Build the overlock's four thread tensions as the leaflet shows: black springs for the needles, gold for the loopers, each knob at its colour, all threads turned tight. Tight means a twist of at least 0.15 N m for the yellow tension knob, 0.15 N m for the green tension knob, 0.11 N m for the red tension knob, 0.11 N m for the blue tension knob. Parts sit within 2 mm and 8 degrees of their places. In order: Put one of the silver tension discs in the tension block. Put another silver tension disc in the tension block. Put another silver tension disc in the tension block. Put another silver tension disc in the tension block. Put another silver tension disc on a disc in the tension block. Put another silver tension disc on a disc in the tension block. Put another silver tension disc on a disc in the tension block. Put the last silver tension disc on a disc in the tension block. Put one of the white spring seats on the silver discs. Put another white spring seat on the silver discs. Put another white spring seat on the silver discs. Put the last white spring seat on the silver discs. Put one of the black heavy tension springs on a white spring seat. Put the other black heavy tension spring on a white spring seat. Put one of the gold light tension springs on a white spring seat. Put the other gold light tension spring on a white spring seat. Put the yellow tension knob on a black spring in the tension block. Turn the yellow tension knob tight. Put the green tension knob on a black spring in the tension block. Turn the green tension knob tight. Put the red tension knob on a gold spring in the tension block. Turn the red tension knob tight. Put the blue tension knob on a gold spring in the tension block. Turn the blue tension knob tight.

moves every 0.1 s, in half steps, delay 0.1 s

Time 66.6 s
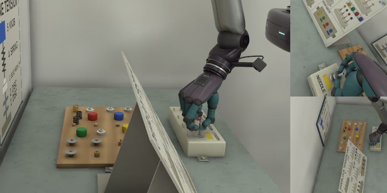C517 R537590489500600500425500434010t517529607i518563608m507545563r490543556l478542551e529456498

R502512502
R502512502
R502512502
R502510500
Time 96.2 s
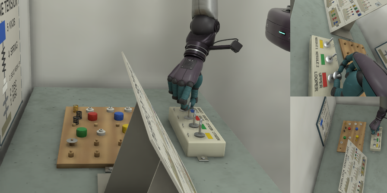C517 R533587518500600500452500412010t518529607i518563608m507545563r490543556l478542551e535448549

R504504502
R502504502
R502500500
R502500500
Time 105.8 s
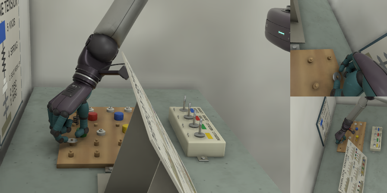C517 R462597482500600500438500422012t517527606i518565608m507543574r490540566l478539560e520470516

R519442514t500503500i500495500e517448508
R538442527t500504500i500495500e522440524
R562448546t500504500i500495500e526436546
R581458559t500504500i500495500e531436561
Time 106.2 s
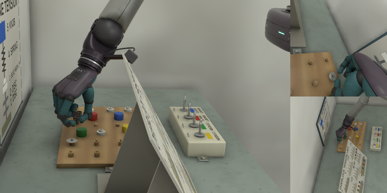C517 R465587485499600500438499422006t517530606i518559608m507543574r490540566l478539560e523461517

R594468568t500504500i500495500e532442567
R598474571t500504500i500495500e535450565
R600480571t500504500i500496500e535456561
R600484569t500503500e534462553
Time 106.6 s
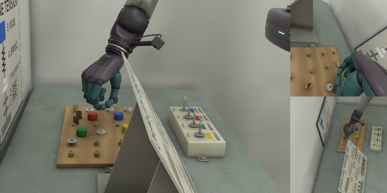C517 R483581499499600500438499422000t517536606i519552608m507543574r490540566l478539560e531448532

R602488571t500503500e532466547
R602492571t500504500e530470543
R602494571t500504500e530476543
R600494569t500505500e528480543
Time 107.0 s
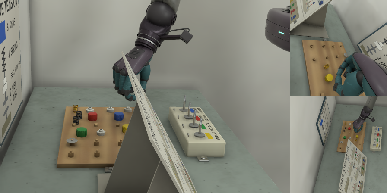C517 R501579511499600500438499422000t517539607i519552608m507543574r490540566l478539560e536443540

R600496571t501502498i501497498r500500499l501500499e528484545
R600498571m500500498r500500498l501501498
R602502571t501502498m500500497r500500497l501500497
R598504569t500502499m500500497r500500497l500500497
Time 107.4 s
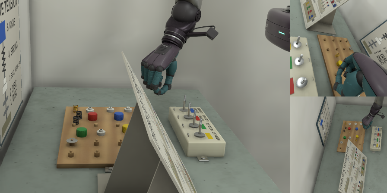C517 R517579523499600500438499422000t518540606i520551608m507543573r490540564l479539558e540441546

R583508557m500500497l500500498
R564510544r500501498l500501498
R538510525m500500498
R519510512r500501499
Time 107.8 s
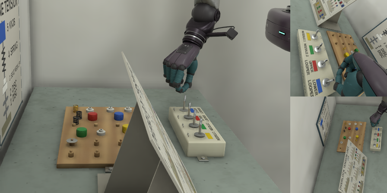C517 R530580533499600499438499422000t517540606i520551608m507543569r490540561l479540556e544441554

R506506503
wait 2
Ri500498499
hold
Rt500501499
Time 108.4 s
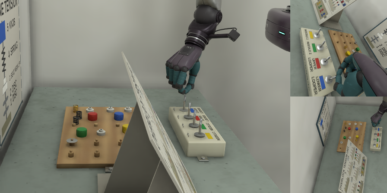C517 R532581534500600500438500422000t517539606i519551608m507543568r490541561l479540555e543442556

hold
hold
R500500498
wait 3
R489496489i500499499
R472494477t500497501i499504500m500500501r500500501l500500501
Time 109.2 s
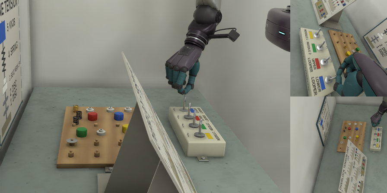C517 R531582533500600500438500422000t517539606i519551608m507543568r490541561l479540555e543443556

R447492459t499489502i498514501m500499503r500500502l500499502
R430494448t499484500i497520500m500499504r500501503l500499504
R415496436t500486501i498516500r500500503l501499503
R406498432m499501503
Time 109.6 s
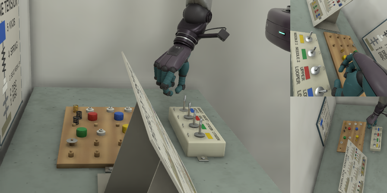C517 R519581525500600500438500422016t517524607i517570608m507542572r490541564l479539559e540442549

R400500427t500497500l500500501
R398500425t500499499r500499501
R398502425
R398502425
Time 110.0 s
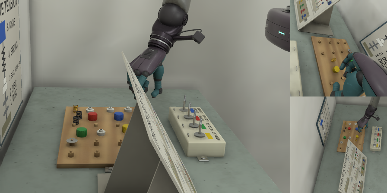C517 R501581511500600500438500422021t517522607i517572608m506543574r490540565l478539560e535444540

R398506425
R398506427
R398510427
R398512427
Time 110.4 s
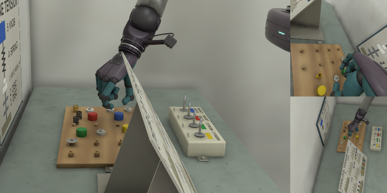C517 R483583497500600500438500422021t517522607i517572608m506543574r490540566l478539560e530450531

R400518427
R404526431
R422532445
R447536461
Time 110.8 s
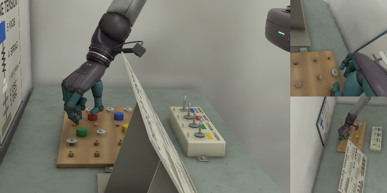C517 R467586486500600500438500422021t517522607i517572608m506543574r490540566l478539560e525457521

R473528482
R491516493
R498506502
hold
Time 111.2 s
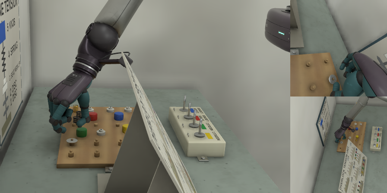C517 R462591482500600500438500422021t517522607i517572608m506543574r490540566l478539560e522465515

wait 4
R504498502
hold
hold
hold
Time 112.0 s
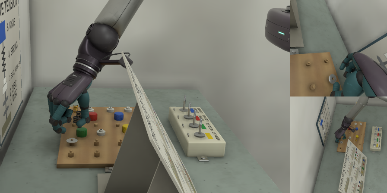C517 R462591482500600500438500422021t517522607i517572608m506543574r490540566l478539560e522465516

R502512502
R502524502
R502534502
R502532502e489532507
R502524502e492526505
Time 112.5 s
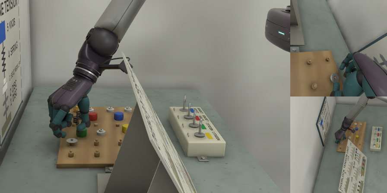C517 R462596482500600500438500422021t517522607i517572608m506543574r490540566l478539560e521469516

R502516502e496516504
Re498508500
hold
hold
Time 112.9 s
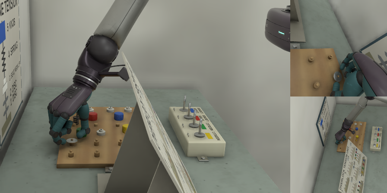C517 R462599482500600500438500422021t517522607i517572608m506543574r490540566l478539560e520471517

Rt500505500i500495500
hold
Ri501495500
Ri501494500
hold
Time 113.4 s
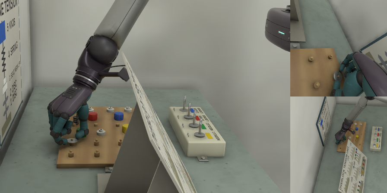C517 R462599482500600500438500422014t517526607i517567608m506543574r490540566l478539560e520471517

Rt500502500i500494500
Rt501503500i500499500
Rt500500499i500498498
Rt500502498i501496497m500500497r500501498l501501498
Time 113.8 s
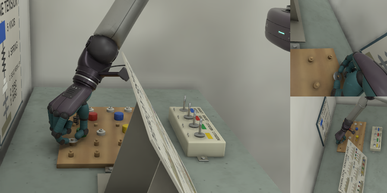C517 R462599482500600500438500422011t517527607i518563609m506543574r490540566l478539560e520471517

Rr500500497
Rt500504499i501495499m500500497r500500497l501500497
R502490500m501500497r500500497l500500498
R502480500t500504498i501494498m501500497r500500497l500500498
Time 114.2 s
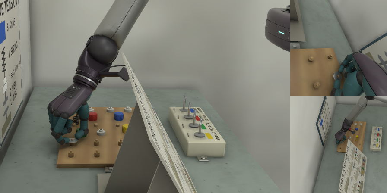C517 R462599482500600500438500422011t517527607i518563608m506543571r490540563l479540557e520471517

R502466500m500500497r500500497l500500498
R506452505
R519444514m500500497r500501497l501501498e517448508
R536442525e522440524
